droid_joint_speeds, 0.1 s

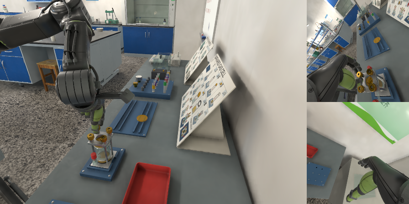R joints 116 37 -76 95 82 -98 56, 502 -149 423, 0 0 -100, 100 0 0, 96, tips 15 -12 123, 21 106 124, 4 106 125, -13 107 122, -28 104 102. L joints 109 30 -126 88 107 -108 169, 437 272 136, -14 2 -99, 53 -85 -9, 19, tips 14 -29 124, 24 -63 124, 6 -63 125, -10 -42 57, -22 -42 51. Torso joints 453. Base. Camera 787 -55 467, -38 79 -48, 90 44 1

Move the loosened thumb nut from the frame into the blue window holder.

[0.00, 0.00, 0.00, 0.01, 0.00, 0.00, 0.01, 0.00, 0.000, 0.000, 0.000, 0.000, 0.000, 0.000, 0.000, 0.000, 0.000, 0.000, 0.000, 0.000, 0.000, 0.000, 0.000, 0.21, 0.07, -0.06, 0.73, -0.71, 0.19, -0.73, 0.76, 0.005, 0.014, 0.010, -0.001, -0.010, 0.005, 0.000, 0.000, 0.000, 0.000, 0.000, 0.000, 0.000, 0.006, 0.016, 0.003, 0.000, 0.000, 0.00]
